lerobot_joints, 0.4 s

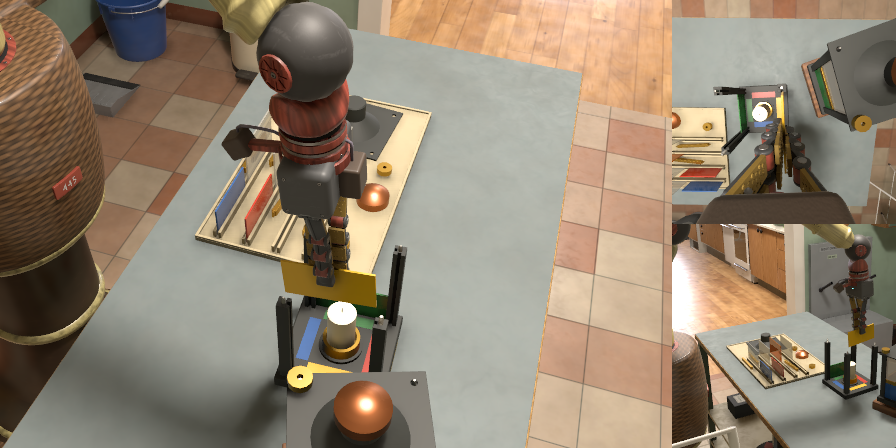R joints 9 31 21 73 2 51 -23, 729 -99 252, 8 2 -100, 23 -97 0, 2. Torso joints 325. Base. Camera 977 -569 881, -31 62 -72, 88 47 2
{"j1.pos": 8.8, "j2.pos": 30.5, "j3.pos": 21.3, "j4.pos": 73.0, "j5.pos": 2.1, "j6.pos": 50.5, "j7.pos": -23.5, "grip.pos": 1, "t1.pos": 324.9, "forward.pos": 0.0, "left.pos": 0.0, "turn_left.pos": 0.0}

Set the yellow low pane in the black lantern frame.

{"j1.pos": 8.6, "j2.pos": 31.4, "j3.pos": 21.8, "j4.pos": 72.8, "j5.pos": 2.1, "j6.pos": 49.3, "j7.pos": -23.3, "grip.pos": 0, "t1.pos": 324.9, "forward.pos": 0.2, "left.pos": 0.0, "turn_left.pos": 0.0}
